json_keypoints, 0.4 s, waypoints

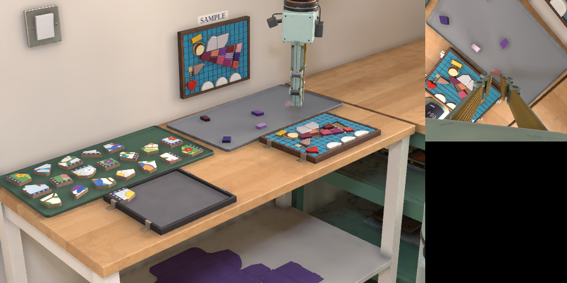R 656 -99 72, 2 1 -100, 59 -81 0, 25. Camera -598 1236 723, 71 -58 -39, -64 -76 -2
{"arm": {"points": [654.1, -100.4, 192.4, 643.0, -80.9, 72.4, 669.8, -117.3, 72.5]}}

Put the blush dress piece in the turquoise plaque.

{"arm": {"points": [578.7, -132.1, 191.7, 558.8, -124.0, 71.7, 598.2, -138.8, 71.6]}}
